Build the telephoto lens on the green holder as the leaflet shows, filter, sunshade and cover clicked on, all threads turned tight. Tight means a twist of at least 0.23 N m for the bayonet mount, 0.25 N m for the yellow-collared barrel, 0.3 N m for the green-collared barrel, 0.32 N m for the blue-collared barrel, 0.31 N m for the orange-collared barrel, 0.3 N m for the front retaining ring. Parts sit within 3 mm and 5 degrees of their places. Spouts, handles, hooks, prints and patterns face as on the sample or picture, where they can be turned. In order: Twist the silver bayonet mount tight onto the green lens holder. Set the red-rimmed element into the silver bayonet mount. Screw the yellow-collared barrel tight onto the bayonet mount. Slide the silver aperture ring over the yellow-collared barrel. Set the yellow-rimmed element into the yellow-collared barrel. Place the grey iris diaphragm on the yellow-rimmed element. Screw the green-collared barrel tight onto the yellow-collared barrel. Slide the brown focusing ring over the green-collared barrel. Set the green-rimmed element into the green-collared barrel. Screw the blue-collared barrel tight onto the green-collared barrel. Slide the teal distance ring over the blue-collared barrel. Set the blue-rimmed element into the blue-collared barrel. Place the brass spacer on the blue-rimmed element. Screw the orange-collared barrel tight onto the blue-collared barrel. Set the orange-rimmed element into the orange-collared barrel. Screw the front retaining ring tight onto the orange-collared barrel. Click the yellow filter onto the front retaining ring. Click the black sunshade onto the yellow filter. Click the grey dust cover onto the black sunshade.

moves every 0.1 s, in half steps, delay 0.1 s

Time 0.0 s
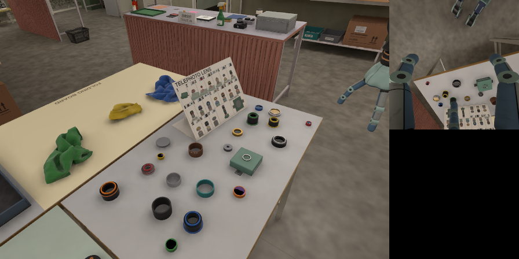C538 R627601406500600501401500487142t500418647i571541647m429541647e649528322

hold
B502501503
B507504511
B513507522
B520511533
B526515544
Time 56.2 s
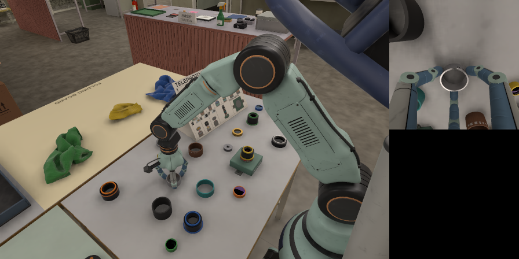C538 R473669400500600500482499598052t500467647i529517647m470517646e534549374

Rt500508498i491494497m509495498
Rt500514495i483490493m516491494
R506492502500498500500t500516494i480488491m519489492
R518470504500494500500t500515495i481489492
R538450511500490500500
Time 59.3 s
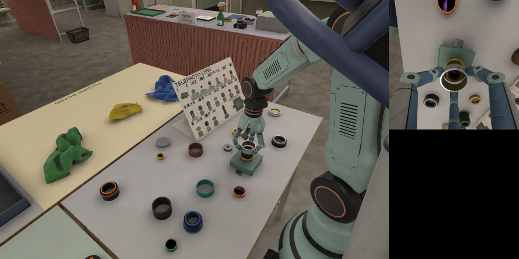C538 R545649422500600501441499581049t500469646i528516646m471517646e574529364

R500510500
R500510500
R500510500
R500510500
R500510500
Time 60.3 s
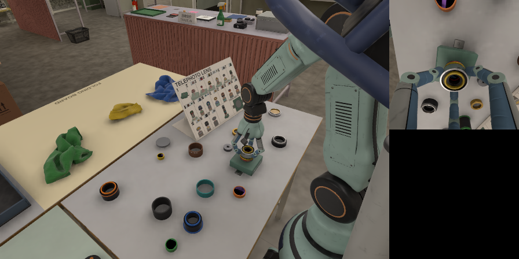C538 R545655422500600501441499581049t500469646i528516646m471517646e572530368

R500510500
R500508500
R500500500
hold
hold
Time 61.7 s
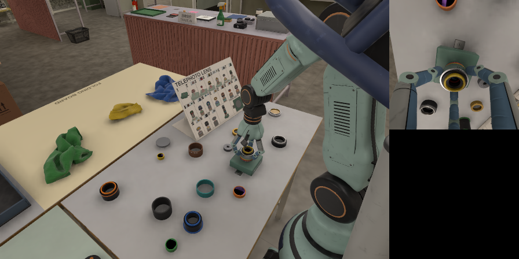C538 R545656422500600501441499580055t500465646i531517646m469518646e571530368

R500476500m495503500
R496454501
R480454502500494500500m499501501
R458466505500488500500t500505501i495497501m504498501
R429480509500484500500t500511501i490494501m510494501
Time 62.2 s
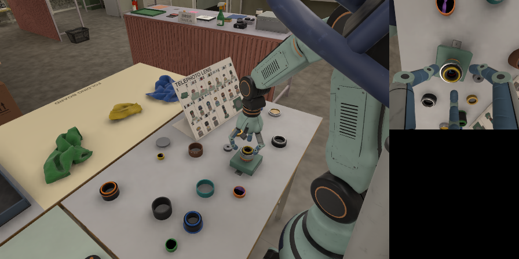C538 R542647422500600501438499579067t500459646i535521646m464521646e574529364

R407494512500482500500t500511500i490494500m510494500
R396504513500482500500t500503499i496498499m504498499
R392508513499482502500t500508497i490494496m510494496
R394510512499480502500t500503499i496498499m504498499
R397514511499480502500t500509498i490494497m510494497
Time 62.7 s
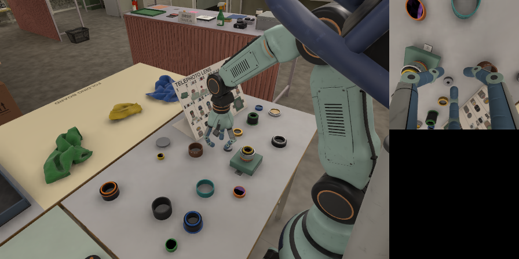C538 R512647426500600501424500565037t500473645i522513645m477513645e561534374

R394516512499482502500t500511497i487492495m513492495
R394518512499482502500t500500501i499500501m501500501
R394522512499480502500t500494503i508505504m493504504
R396524513501480503500i511506504
R396526513501482503500
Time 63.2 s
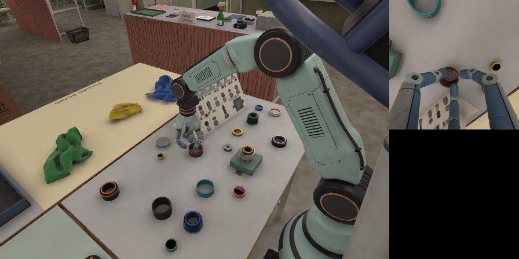C538 R486652428500600500415500552033t500474646i520512646m479512646e547543381

R399528512501482503500
R405530512501482503500m499501500
R416532511500482500500
R438532508500480500500
R462528506501482503500
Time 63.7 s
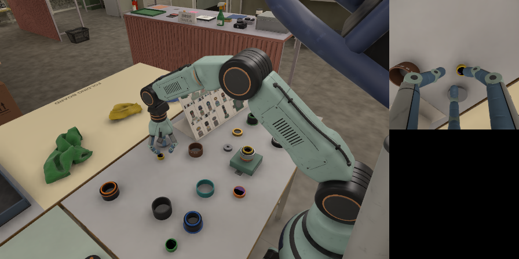C538 R461660431501600500407501536040t500472647i525514646m476514647e528560388

R482516502501490503500
hold
hold
hold
R500512500
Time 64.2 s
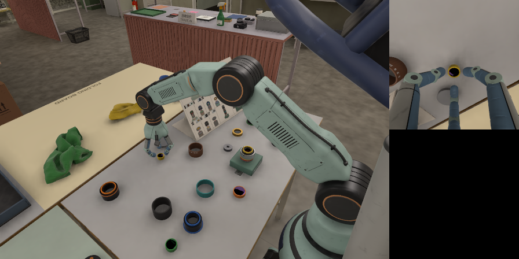C538 R457663432500600501405500530040t500472647i525514646m476514647e525565389

R500524500
R500526500
R502520501
R502514501
R500508500
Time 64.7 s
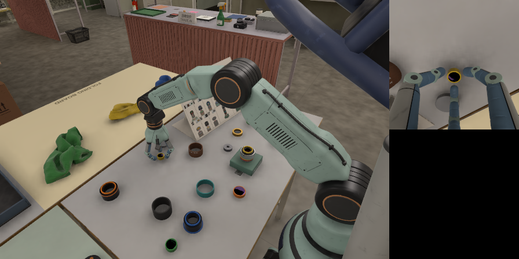C538 R457668432500600501405499530040t500472647i525514646m476514647e524567389

hold
Rt500507500i495498501m506496500
Rt500502499i499499500m502498499
Rt500506498i493496498m508495497
Rt500505500i495497500m505497500
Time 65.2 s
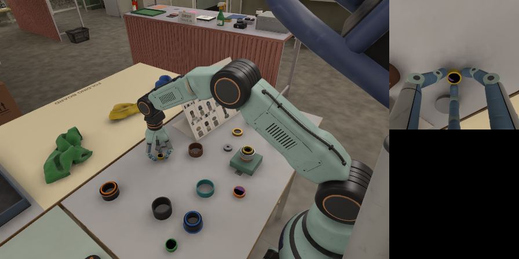C538 R457669432500600501405499530034t500476646i522513647m479512646e523568390

Rt500503501m503498501
Rt500499500i500500501m499501500
R500502500t500503498i494497497m506497497
Rt500508495i489493493m511494493
Rt500510495i487492492m514492493
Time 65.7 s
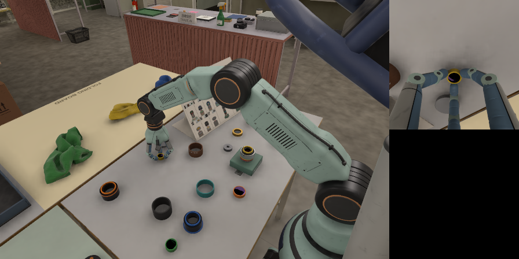C538 R457669432500600501405499530027t500478646i519511646m482510646e523568390

R503496499m512493494
R516480497500494500500i488493494
R535462497500486500500
R563454494500480500500
R588456490500478500500
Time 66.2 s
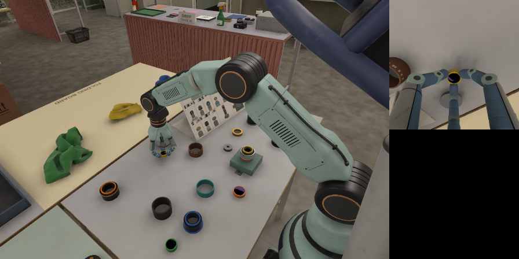C538 R465662431499600501402499521025t500479645i518510645m483509645e530559388

R599460488500478500500
R601464488498478499500
R601468488499478497500
R603470489501476498500
R606472488501476498500
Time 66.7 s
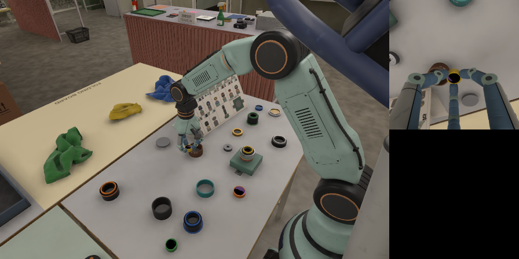C538 R493653428499600501400499500025t500479645i518510645m483509645e549542380

R606474488499478497500
R603476489499478497500
R605480490499478497500
R606482488499478497500
R606484488501476498500
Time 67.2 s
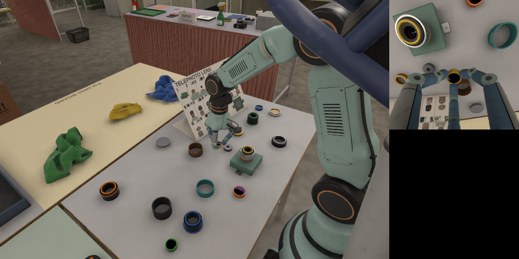C538 R522646425499600501402499478025t500479645i518510645m483509645e566532370

R599490490501476498500
R590496491499478497500
R570506494499478497500
R546512497501478498500
R524510498
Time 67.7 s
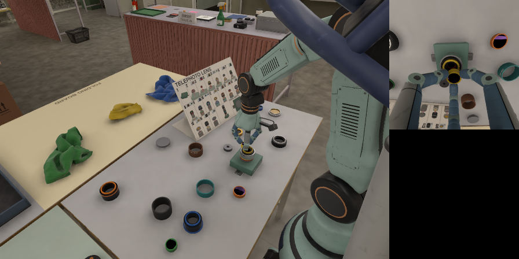C538 R543646422499600501409500458025t500479645i518510645m483509645e574528362

R507504498500496500500
R500500500
hold
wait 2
R500502500
R500508500
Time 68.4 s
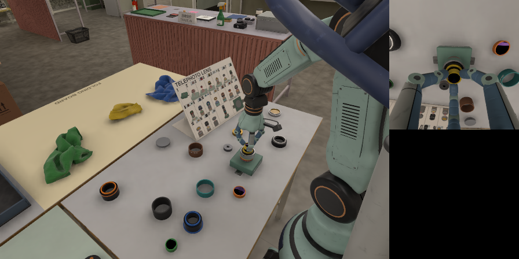C538 R544647422499600501410500456025t500479645i518510645m483509645e575528362

R500510500
R500508500
R500508500
R500508500
R500508500
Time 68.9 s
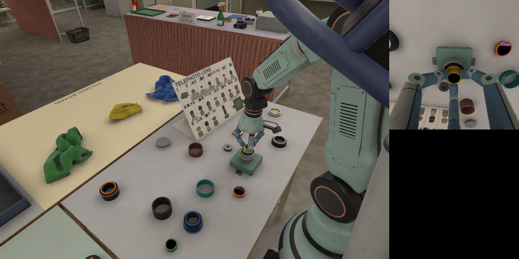C538 R544649422500600501410500456025t500479645i518510645m483509645e574529364

R500508500
R500500500
hold
Rt500509497i489493495m513495494
hold
hold
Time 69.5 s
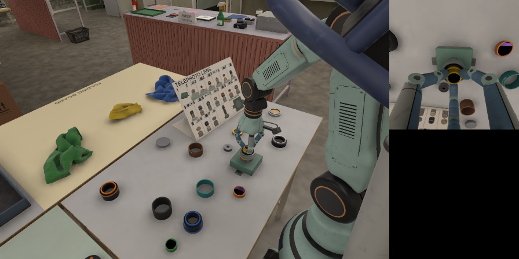C538 R544650422499600501410500456025t500479645i518510645m483509645e574529364

hold
Rt500507497i490494495m510495495
Rt500503499i496497498m504498498
Rt500499500i501500500m499500500
R500500500500498500500t500497500i502501500m498501500
Rt500495500i504502500m496502500
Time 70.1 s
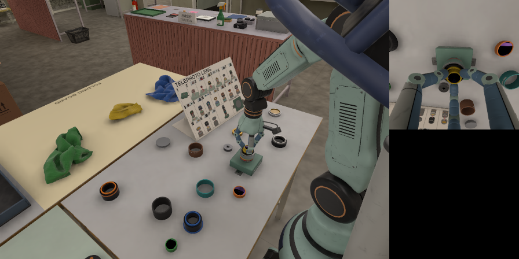C538 R544650422499600501410500456028t500478646i520511646m482510645e574529364

R499496502t500499500i500500499m500500499
R499478504t500496500i504503500m495503500
R492462512500498500500t500494501i506504501m493504501
R472470537500494500500
R454488565500490500500t500496501
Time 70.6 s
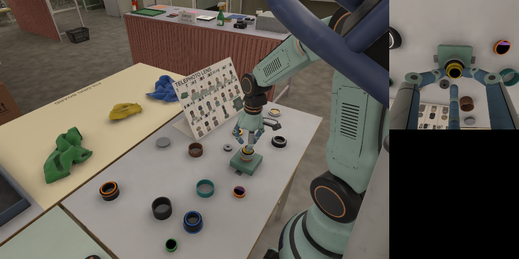C538 R543644424499600501411500454041t500471646i525514646m476514645e574529364

R445516580500488500500t500498500m497502501
R445538579500488500500i501501500
R458560560500488500500t500499500
R472574539502488501500
R485570520502488501500
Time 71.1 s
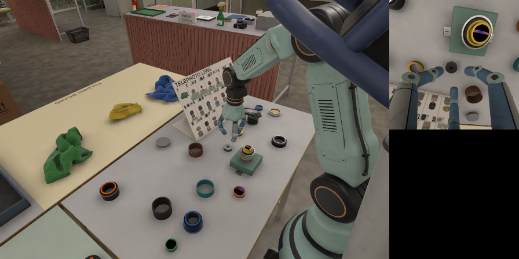C538 R530653443500600500417500445048t500468647i527516646m472516646e561538384

R496554507502490501500
R500528500502494501500
R501508498
hold
hold
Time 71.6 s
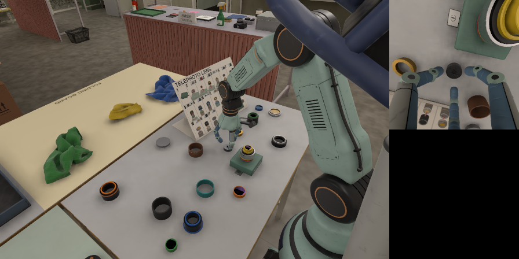C538 R528663444500600501420501440048t500468647i528516646m472516646e559541388

R500514500
R500528500
R500530500
R500524500
R500516500
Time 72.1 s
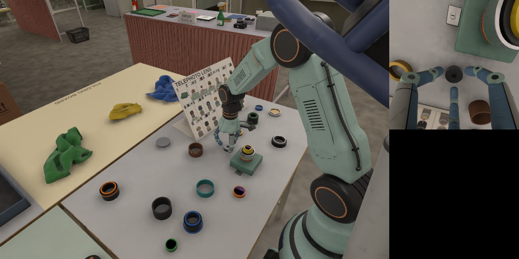C538 R528668445500600501420501440048t500468647i528516646m472516646e557543391

R500508500
hold
hold
R500502500t500506500i496497500m505497500
Rt500502500i499499500m502499500
Rt500505498i494497498m506497498
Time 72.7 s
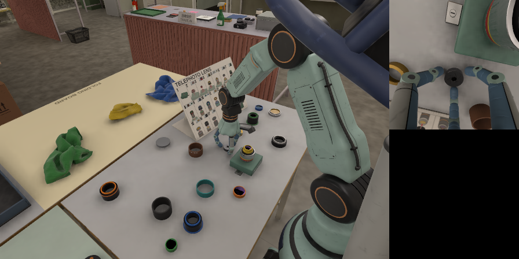C538 R528670445500600501420500440044t500471647i526515646m474515646e557543392

Rt500508497i490494496m510494496
Rt500509497i489494496m511493496
Rm508495497
hold
hold
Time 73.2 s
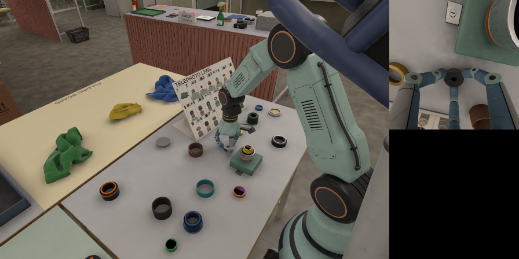C538 R528670445500600501420501440034t500475645i521512645m479512645e557544392

R500476500500498500500
R500448500500496500500
R504424495500494500500
R508412490500492500500
R515414482498492499500
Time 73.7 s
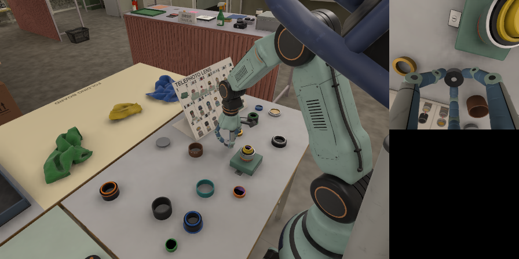C538 R529660444500600501422501438034t500475645i521512645m479512645e560539386

R523426470498494499500
R535446448500492500500
R547466432500492500500
R549490432498494499500
R544506439498494499500
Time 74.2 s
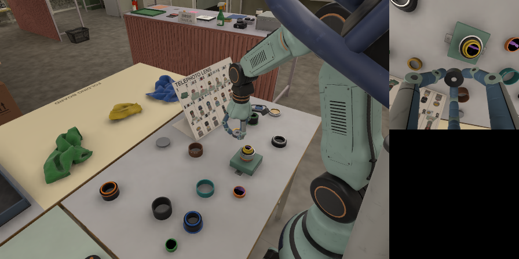C538 R538642431499600502427500432034t500475645i521512645m479512645e573529366

R532518456498492499500
R520522473499492497500
R509516486
hold
hold
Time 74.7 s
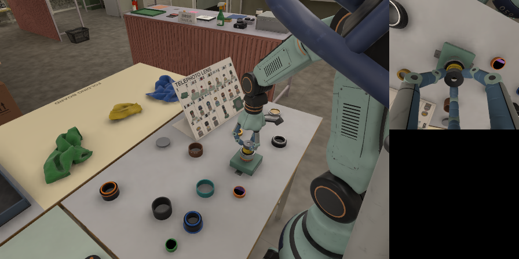C538 R544646422500600501431501428034t500475645i521513645m479512645e575528362

hold
R500502500i493495498m508497498
R500506500
R500510500
R500512500
R500510500
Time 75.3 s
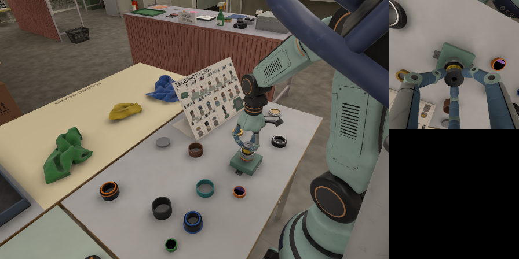C538 R544647422500600501431501428034t500475645i522512645m479513645e574528363

R500510500
R500510500
R500510500
R500508500m506495497
R500500500
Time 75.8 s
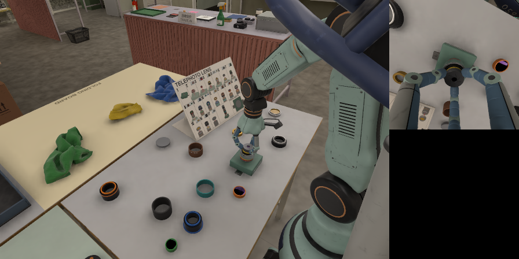C538 R544650422500600501431501428033t500475645i522512645m480513645e573529364

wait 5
Rt500504499i494497498m505497498
Rt500501499i498499499m502499499
Rt500499500i501500500m499501500
R500500500499498502500t500497500i503502500m497502500
Rt500496500i503502500m497502500
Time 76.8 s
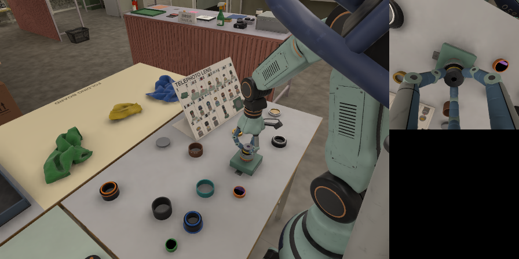C538 R544650422500600501431501428036t500473645i523513645m478513645e574529364

R499496502t500499500i501500500m499500500
R501478503t500491501i509505501m491505501
R503458510500498500500t500491501i509505501m491505501
R510462539500490500500t500491501i508505501m491505501
R518478572501484498500
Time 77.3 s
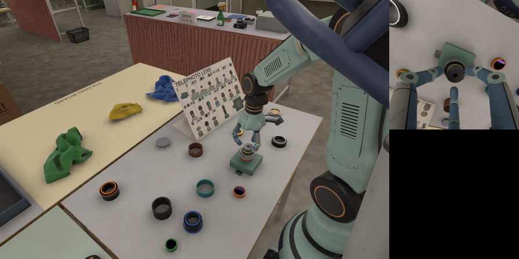C538 R545645423499600501432500427053t500465646i530517646m471517646e575528362

R524492595501482498500
R527500605500482500500i501501500
R529506607500482500500
R529510607502482501500
R529514607502482501500
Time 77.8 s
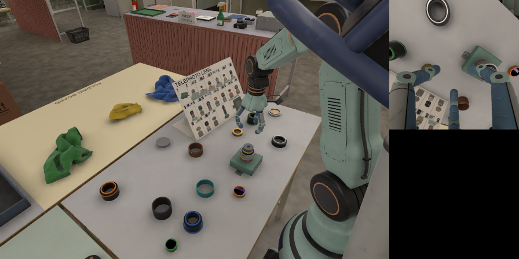C538 R551642448500600500445500417062t500461646i534519647m466519646e571533378

R529518605503482499500
R529522607503482499500
R527526605503482499500
R526530598502482501500
R523532586502482501500
